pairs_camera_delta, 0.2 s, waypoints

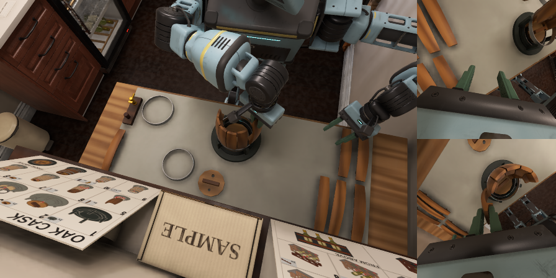R 147 -52 685, 11 34 94, -70 -64 31, 13. L 429 -15 783, -39 43 81, -59 -79 14, 51. Base. Camera 929, -11 -35 -93

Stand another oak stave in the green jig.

R: position x=-1 y=-1 z=+0 rotation rx=-0.3 ry=-0.2 rz=+0.3 grip=-13 | L: position x=+84 y=+36 z=+35 rotation rx=+10.5 ry=+10.6 rz=-39.1 | base forward=-1 left=+0 turn_left=+0.0
